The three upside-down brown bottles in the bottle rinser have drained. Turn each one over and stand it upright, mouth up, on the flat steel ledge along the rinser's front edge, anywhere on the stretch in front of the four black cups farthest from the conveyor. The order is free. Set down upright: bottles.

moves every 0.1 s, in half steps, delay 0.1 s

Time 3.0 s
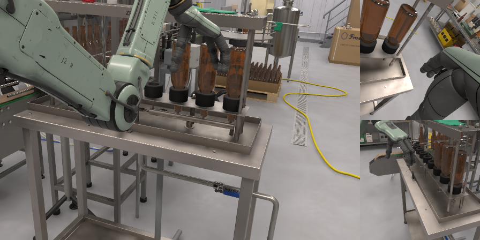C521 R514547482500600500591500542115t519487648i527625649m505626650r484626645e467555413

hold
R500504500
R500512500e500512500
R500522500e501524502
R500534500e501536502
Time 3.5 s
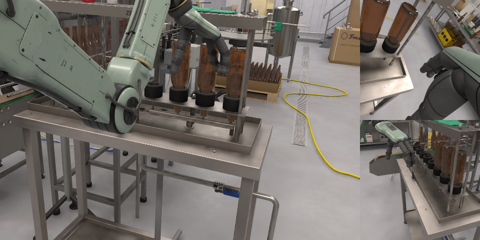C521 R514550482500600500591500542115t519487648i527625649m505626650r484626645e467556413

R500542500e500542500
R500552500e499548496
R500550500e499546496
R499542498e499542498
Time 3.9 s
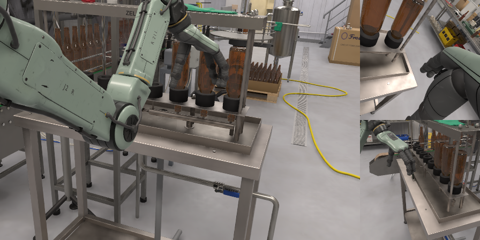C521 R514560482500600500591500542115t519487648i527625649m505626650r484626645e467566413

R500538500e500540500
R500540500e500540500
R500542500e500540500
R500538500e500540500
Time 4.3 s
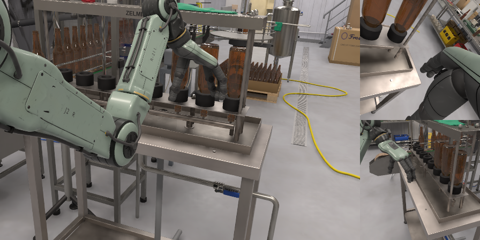C521 R514569482500600500591500542115t519487648i527625649m505626650r484626645e467575413

R500538500e500540500
R500538500e500540500
R500540500e500540500
R500540500e500540500
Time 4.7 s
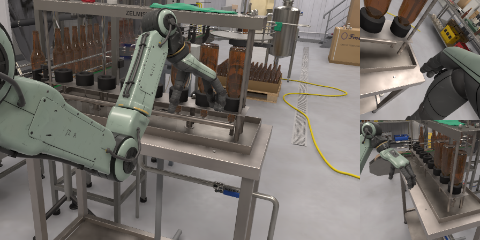C521 R514578482500600500591500542115t519487648i527625649m505626650r484626645e467584413

R502540499e500540500
R502538499e500540500
R499538498e500540500
R499536498e501538502
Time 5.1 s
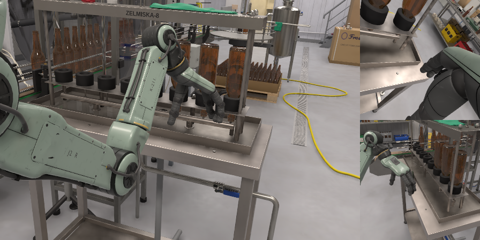C521 R514587482500600500591500542115t519487648i527625649m505626650r484626645e467593413

R500530500e501534504
R500518500e502524506
R500508500
hold
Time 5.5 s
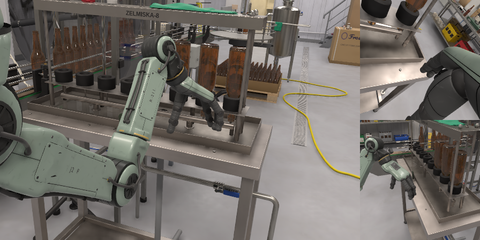C521 R514592482500600500591500542115t519487648i527625649m505626650r484626645e467600413

hold
hold
hold
R491496517496490488500t500502501i500498501m500498500r500498500
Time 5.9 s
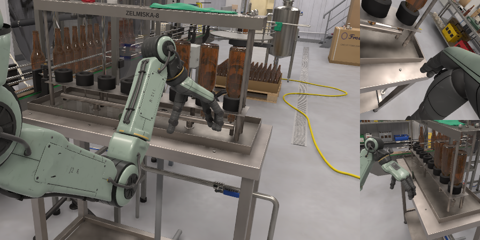C521 R514592482500600500591500542115t519487648i527625649m505626650r484626645e467600413

R481492535492480476500t500505501i500495501m500495500r500495500
R476490541489478473500t500508501i500492501m500492500r500492500
R474488542488478474500t500509500i500491500m500490500r500490500
R473486541488476474500t500510500i500491500m500489500r500490500
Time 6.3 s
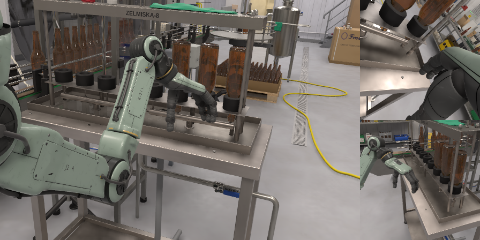C521 R510590489516598494583489555105t520494649i527617650m505619650r484619645e462600416

R473486538489476476500t500510500i500490500m500489500r500490500
R472486536489476476500t500505501i500498500m500498500r500494500
R469486536488476474500t500518500i500491500m500495500r500496500
R469486536488478474500t500502500i500499500m500498500
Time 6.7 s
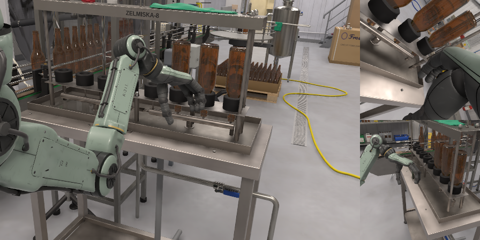C521 R506587497534594490570481568085t520504649i527608650m505609650r484609645e455599419

R469484536486478475500t500501500i500499500
R468484534486476475500t500493500i500501500m500499500r500499500
R468484534488476474500
R470486533488478474500t500498499
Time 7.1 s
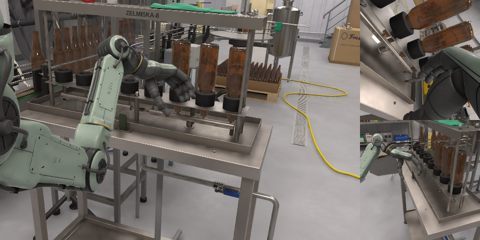C521 R500583505554584489553477582079t519508649i527606650m505607650r484607645e448598421

R470486533488478474500
R468486534489476476500
R469486531489476476500
R469486531488476474500
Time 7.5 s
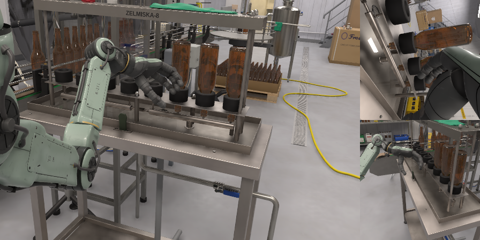C521 R493579513572569493530477593081t519506648i527606650m505606650r484607645e442598421

R473488533488476474500
R473490533491476474500
R474490535492476473500
R477490535492476473500
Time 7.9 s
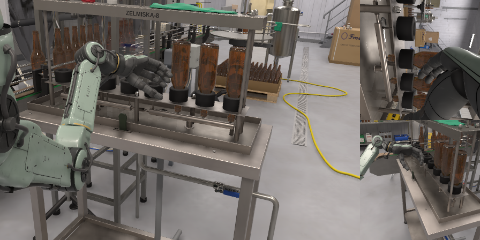C521 R487576521585552502509482598081t519506648i527606650m505606650r484607645e438598421

R481490537493476475500
R485492539495476474500
R490494543497476472500
R495496546497476472500
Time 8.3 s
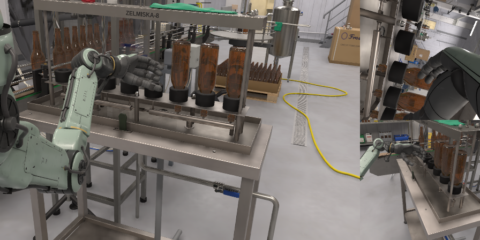C521 R483573531593534516488487598081t519506648i527606650m505606650r484607645e436600420

R502496552497476472500
R507498552498476471500
R512498552498476471500
R518500547501478472500
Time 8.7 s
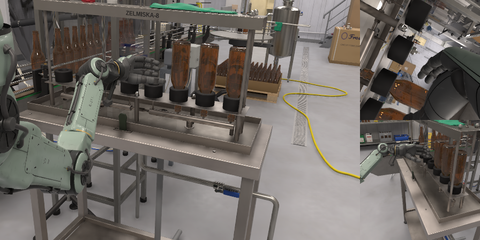C521 R483571541594517530471494595081t519506648i527606650m505606650r484607645e438600420

R520500540502480476500
R513502523501488484500
hold
hold
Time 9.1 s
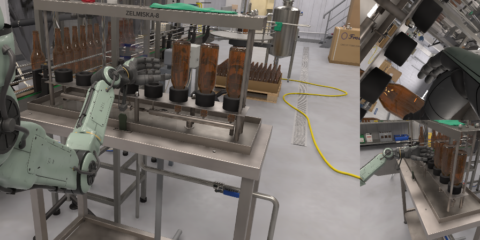C521 R486571551591500542458500591081t519506648i527606650m505606650r484607645e442599420

hold
R534498515
R566498530
R567498529
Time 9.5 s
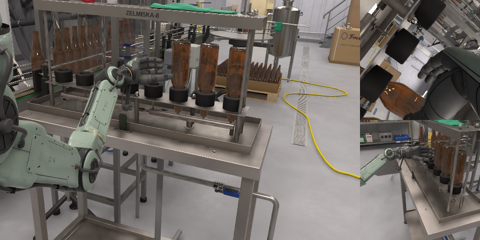C521 R491570553591500542458500591081t519506648i527606650m505606650r484607645e443598421

R550500522t500503500m500498500r500498500
R531498514t500506500i500497499m500495500r500495500
R516498508t500506500m500495500r500495500
R508500504t500506500i500496500m500495500r500495500
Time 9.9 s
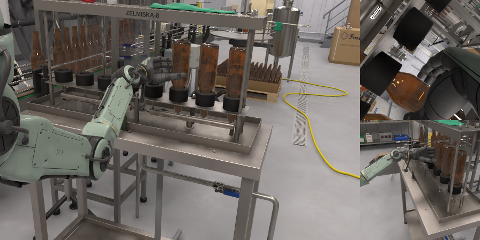C521 R500570557591500542458500591074t520510648i527603650m505603650r484603645e449592424

R506500501t500505500i500494500m500495500r500495500
Rt500505500m500495500r500495500
Rt500499500i500495500m500495500r500495500
Ri500495500m500499500r500495500
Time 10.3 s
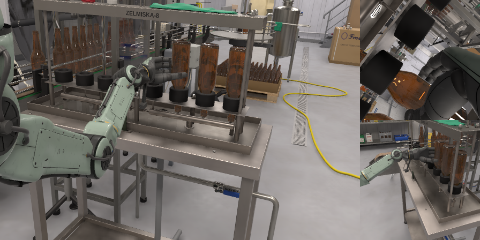C521 R501570557591500542458500591064t520515648i527598650m505597650r484597645e450591425

Ri500500501r500495500
Rt500509500i500498500m500499500
Rt501518499i500494499m500496499r500499500
Rt501523498i500489499m500494499r500497499
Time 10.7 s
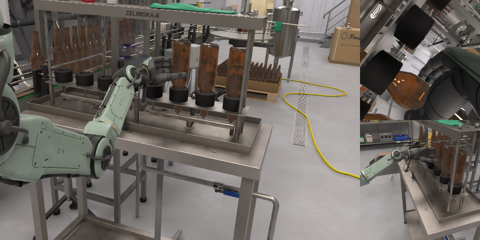C521 R501570558591500542458500591063t520514649i527596650m505596650r484594646e450591425

R500496500i500489499r500496499
R500488500t501521497i500488499m500492499
R500474500
R500450500m500493499
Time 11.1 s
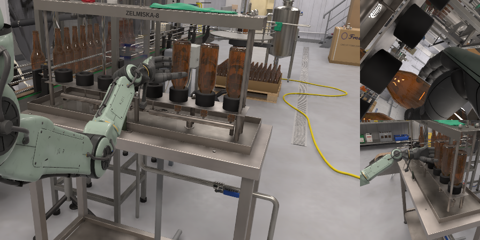C521 R501570557591500542458500591061t520516649i527595650m505595650r484594645e450591425

R500434500t499521497
R499422498
R499424498
R499436498
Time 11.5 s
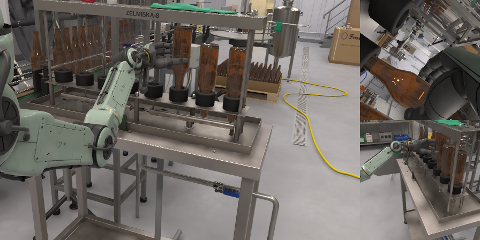C521 R501555558591500542458500591059t521516649i527595650m505595650r484594645e450586428

R500452497
R502468499
R500480500
R499492498
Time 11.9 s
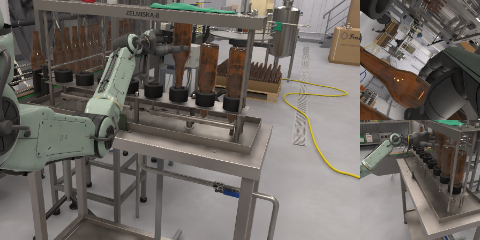C521 R501546558591500542458500591059t521516649i527595650m505595650r484594645e451581430

R499496498
hold
hold
Rt497521497
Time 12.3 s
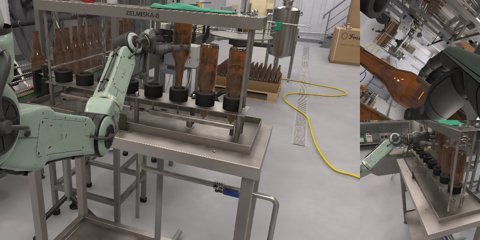C521 R501545558591500542458500591059t521516649i527595650m505595650r484594645e451580431

hold
R500498497
hold
hold
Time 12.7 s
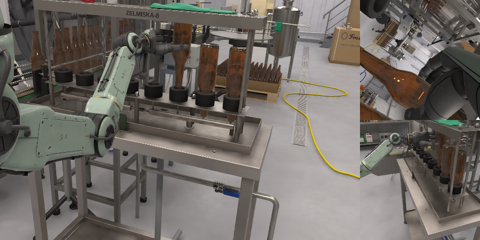C521 R501545558591500542458500591059t520516649i527595650m505595650r484594645e451580431

hold
R496496485492500503500
R492494476485500507500
R488492471482500506500
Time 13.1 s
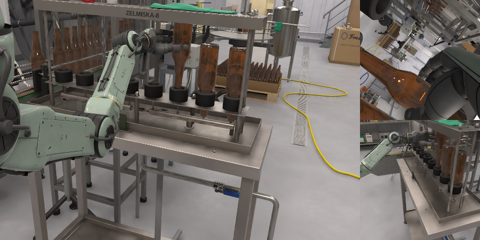C521 R501545556591503542458503591059t520516649i527595650m505595650r484594645e451581430

R489494473482500506500
R492498476482500506500
R494500482485500507500
R495508484486500505500
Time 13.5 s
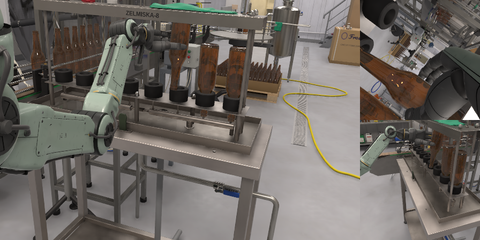C521 R499545551590512542457512589059t520516649i527595650m505595650r484594645e450579431

R495518484486502505500
R494534482488502504500
R493542478494502505500
R494540472505504514500
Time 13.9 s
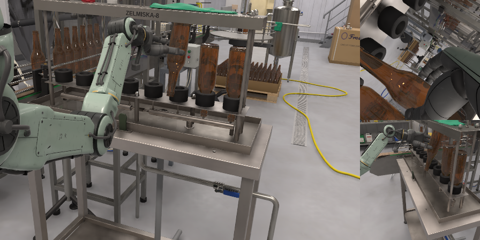C521 R497552547590520540457520588059t520517649i527595650m505595650r484594645e450580431

R497532470517506525500
R501526469522508529500
R504522469525510529500
R505520471525508529500
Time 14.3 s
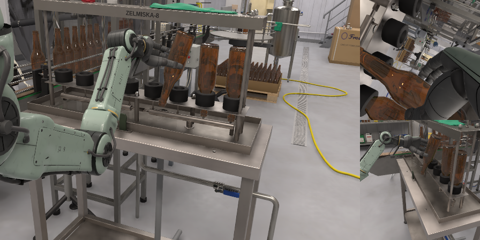C521 R497560540587531539459501591059t520516649i527595650m505595650r484594645e450589426

R507518472522508529500
R509514473522508529500
R515512473523508527500
R518514474522508529500
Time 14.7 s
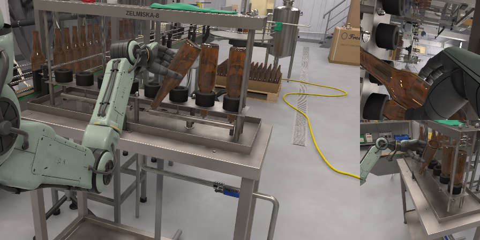C521 R498564534580544540467476591059t520516649i527595650m505595650r484594645e452598420

R519512475522508529500t497521497r501496500
R522510476522508529500
R523512477522508529500
R524510479522508529500
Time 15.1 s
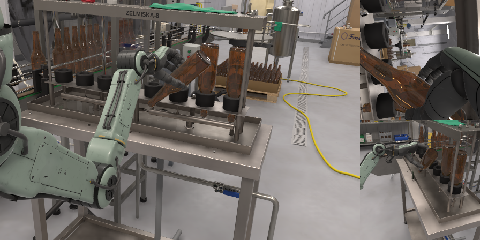C521 R502568529572554544480455587059t520516649i527594650m505595650r484594646e455604414

R526510478521506527500
R526508478521506527500
R526512478520506530500
R526510478520506530500
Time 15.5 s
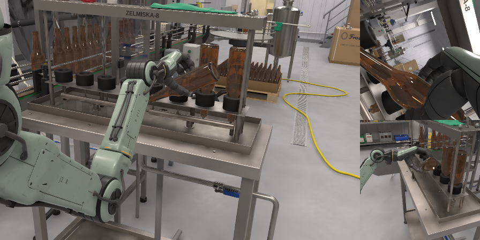C521 R507571525562560550494440580059t519516649i527594650m505595650r484594646e458608409

R527512477520508530500
R527510477522508529500
R527508477522506529500
R527510477522506529500
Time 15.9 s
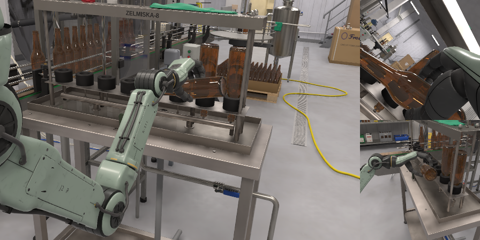C521 R513574520549565558516428567059t519516649i527594650m505595650r484594646e461612404

R529512475522506529500
R527512477520506530500
R527510477520506530500
R527512477522506529500
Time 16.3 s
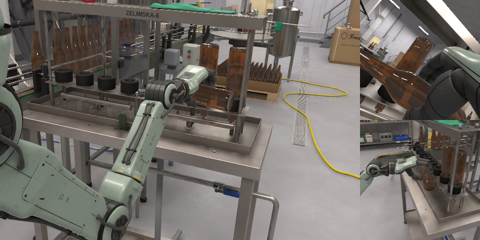C521 R519576516537565566534424556059t519516649i527594650m505595650r484594646e463616398

R529512475522506529500
R527512477520506530500
R527512477520506530500t500521497
R527514477522504529500
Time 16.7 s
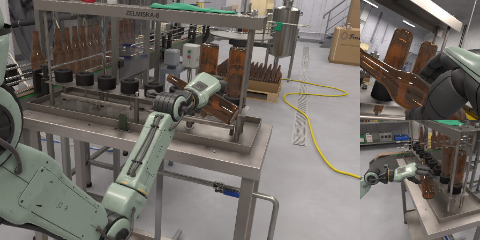C521 R525580511524560576556427539059t518516649i527594650m505595650r484594646e465619393

R527512477522504529500
R527512477522506529500
R527514477520506530500
R526514478520504530500
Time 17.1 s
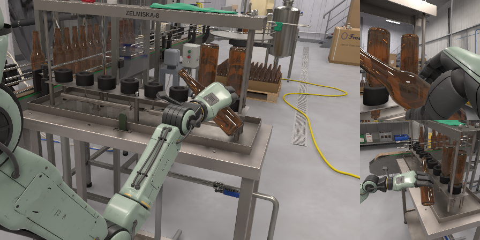C521 R531583506514551585573437526059t519516649i527594650m505595650r484594646e466622387

R526514478522504529500
R526516478522506529500
R524514479522504529500
R523514480522504529500
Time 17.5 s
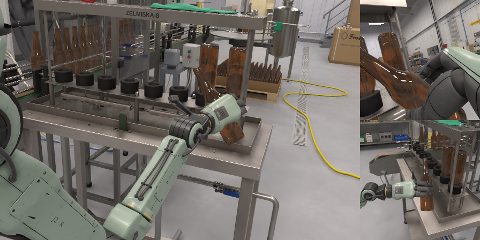C521 R536586502507538592587452514059t519516649i527594650m505595650r484594646e466625383

R524518482520504530500t501521497i499490499
R523516485523504530500
R522516486523504530500
R519518488522502529500
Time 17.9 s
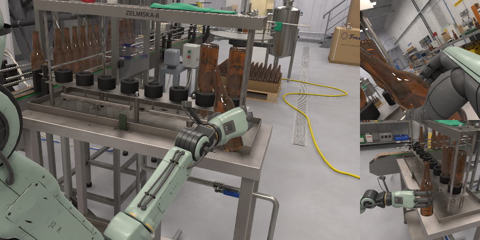C521 R541589499502525597595470506059t519516649i527594650m505595650r484594646e466626379

R517520489522502529500
R517520492522502529500
R514518495521502527500
R508512497512502516500t502521497r500496499
